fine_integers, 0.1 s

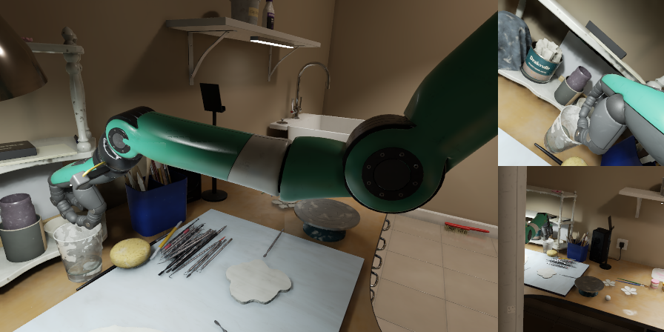R 720 -452 125, 10 -18 -98, 77 -60 19, 0, tips 24 48 134, 27 67 136, 9 54 86. Camera 532 145 439, -25 -91 -32, -97 25 4
71960,-45156,12472,26397,12748,218,0,2406,4818,13371,2750,6694,13561,879,5427,8582

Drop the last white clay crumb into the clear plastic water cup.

71967,-45127,12474,26397,12748,217,0,2406,4518,13371,2750,6994,13561,871,5424,8654
